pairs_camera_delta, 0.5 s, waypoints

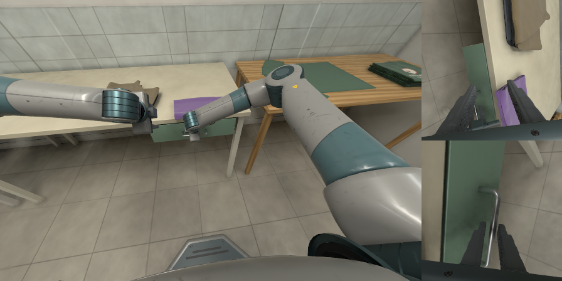R -91 -32 819, -7 17 98, 12 98 -16, 23. L -239 -93 594, -10 -5 99, -10 -99 -6, 60. Base. Head -8 48. Camera 1305, 0 -67 -75

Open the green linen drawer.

R: position x=+1 y=+6 z=-5 rotation rx=+0.0 ry=-0.3 rz=-0.4 grip=-22 | L: position x=+0 y=+0 z=+0 | base forward=+0 left=+0 turn_left=+0.0
